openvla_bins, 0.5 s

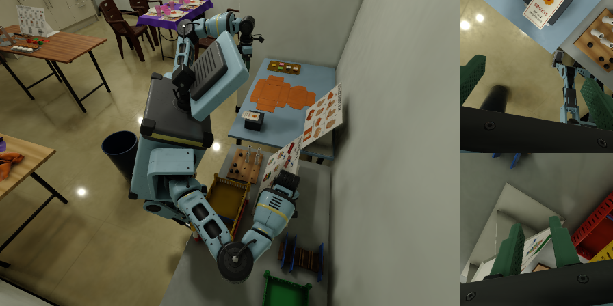R 206 232 896, 4 64 77, -91 35 -24, 30. L 86 -486 1205, 0 66 75, 13 75 -65, 110. Base. Camera 1070, 0 -66 -75

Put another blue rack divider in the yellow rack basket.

199 189 133 128 174 173 69 128 128 128 128 128 128 255 128 128 128
